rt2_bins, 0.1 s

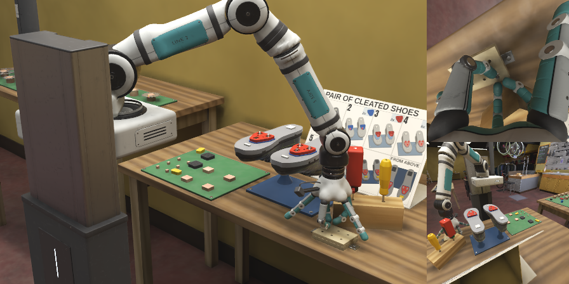R 456 -394 18, 0 0 -100, 99 17 0, 18, tips 0 -17 133, 111 -36 131, 10 14 133, -10 14 133, -113 -36 129. Base. Camera -800 -1197 809, 66 66 -35, 70 -71 -2

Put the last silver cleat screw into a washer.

0 128 128 128 128 128 128 226 128 128 128 128 128 128 128 128 128 128 128 128 128 128 128 128 128 128
